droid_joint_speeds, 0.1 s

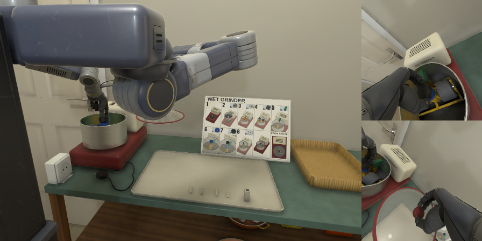R joints 37 104 -95 91 77 -57 47, 576 -105 276, 0 0 -100, 96 27 0, 24, tips 14 27 124, 23 66 125, 6 66 124, -10 43 56, -22 42 51. L joints 33 103 -109 93 63 -65 89, 573 163 203, 0 0 -100, -95 -31 0, 33, tips 16 -22 124, 24 -71 126, 5 -69 125, -10 -40 59, -21 -40 54. Torso joints 643. Base. Camera -365 -366 542, 93 17 -32, 18 -98 1

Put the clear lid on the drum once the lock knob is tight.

[0.00, -0.02, -0.02, 0.01, -0.03, 0.02, 0.02, 0.91, 0.000, 0.000, 0.000, 0.000, 0.000, 0.000, 0.000, 0.000, 0.000, 0.000, 0.000, 0.000, 0.000, 0.000, 0.000, 0.50, -0.04, -0.05, 0.03, 0.44, 1.28, -1.91, 0.81, 0.000, 0.000, 0.000, 0.000, 0.000, 0.000, 0.000, 0.000, 0.000, 0.000, 0.000, 0.000, 0.000, 0.000, 0.000, 0.012, 0.000, 0.000, 0.00]
